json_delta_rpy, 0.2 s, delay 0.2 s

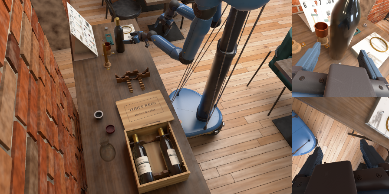R 363 -165 184, 36 7 -93, 88 -37 32, 91. L 586 -43 157, 88 -23 -43, -25 -97 0, 91. Base. Camera 102 1297 1264, 15 -59 -79, -97 -25 0

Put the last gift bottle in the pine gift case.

{"left": {"position": {"x": 4.1, "y": -0.9, "z": -2.2}}}
